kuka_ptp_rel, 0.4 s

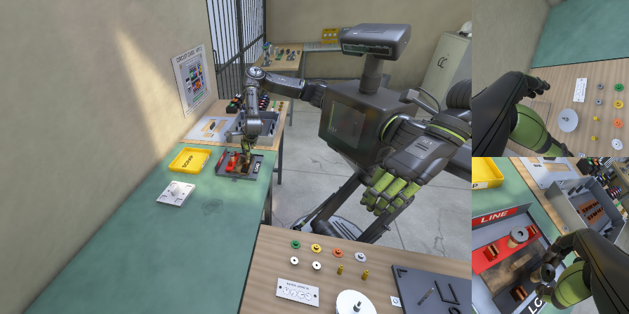R joints 110 32 -119 107 96 -104 170, 420 -230 930, 0 2 -100, -20 -98 -2, 36, tips 15 22 124, 24 72 126, 6 72 125, -10 41 66, -22 39 60. L joints 106 85 -55 120 96 -103 35, 337 372 1172, 0 0 -100, -100 0 0, 96, tips 15 12 123, 21 -106 124, 4 -106 125, -13 -107 122, -28 -104 102. Torso joints 385. Base. Camera 737 584 1537, -25 -78 -58, -93 36 -8

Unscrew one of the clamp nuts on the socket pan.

R: PTP_REL {A1 0.07, A2 0.02, A3 -0.04, A4 0.44, A5 -0.62, A6 0.07, A7 -0.84}
R: GRIP(23.7)
R: SET_thumb({thumb_x -0.2, thumb_y 5.6, thumb_z 0.0})
R: SET_index({index_x 0.1, index_y -9.0, index_z 0.1})
R: SET_middle({middle_x 1.0, middle_y -6.7, middle_z 0.5})
